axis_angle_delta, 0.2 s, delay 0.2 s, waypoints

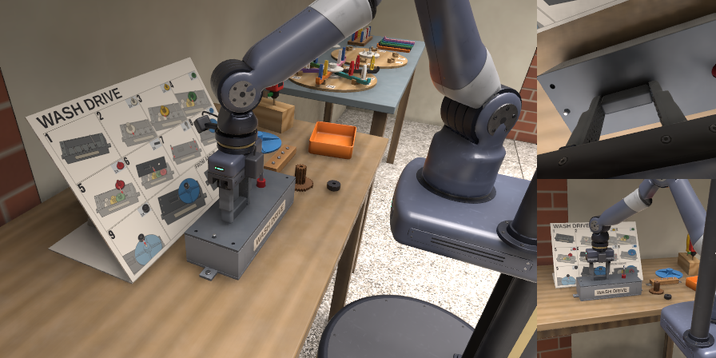R 431 333 81, 0 0 -100, 0 -100 0, 55. Base. Camera 154 855 493, 33 -79 -51, -91 -41 4

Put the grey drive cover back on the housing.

position: 0.0 0.0 -0.1; rotation: 0.37 -0.62 0.70 0.5; gripper: 6.4
base: 0.0 0.0 0.0
